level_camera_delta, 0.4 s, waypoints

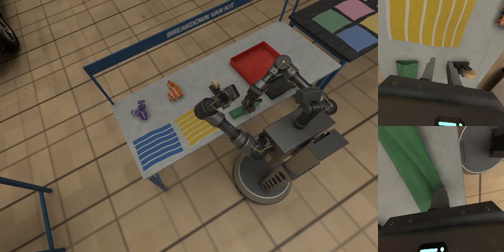R 330 1391 802, 0 100 0, 45 0 -89, 0. L 113 1261 805, -19 93 32, -46 -37 81, 28. Base. Camera 1407, -8 89 45, 100 9 0

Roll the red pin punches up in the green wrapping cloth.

R503500492 B500500500
